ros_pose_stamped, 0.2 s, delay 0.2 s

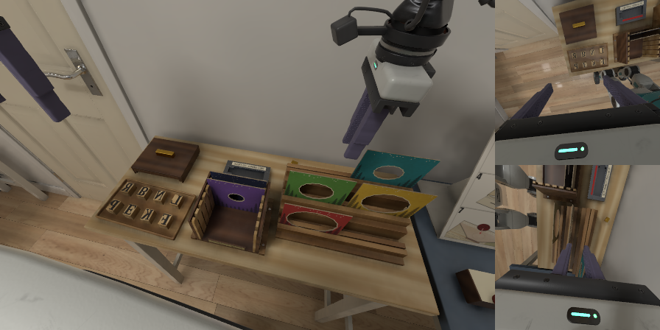R 481 -87 241, 2 1 -100, 100 7 2, 30. L 315 443 337, 0 0 -100, 0 -100 0, 128. Base. Camera 144 22 521, 62 19 -76, 29 -96 0
right_pose: {position: {x: 0.4810, y: -0.0872, z: 0.2408}, orientation: {x: 0.681, y: 0.732, z: 0.008, w: 0.005}}
right_gripper: {position: 0.0297}
left_pose: {position: {x: 0.3152, y: 0.4425, z: 0.3365}, orientation: {x: 1.000, y: 0.000, z: 0.000, w: 0.001}}
left_gripper: {position: 0.1280}
base: {forward: 0.0000, left: 0.0000, turn_left: 0.000}

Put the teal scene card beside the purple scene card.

right_pose: {position: {x: 0.5116, y: -0.1727, z: 0.2405}, orientation: {x: 0.682, y: 0.732, z: 0.006, w: 0.007}}
left_pose: {position: {x: 0.3153, y: 0.4424, z: 0.3365}, orientation: {x: 1.000, y: 0.000, z: 0.000, w: 0.000}}
base: {forward: -0.0001, left: -0.0001, turn_left: 0.000}
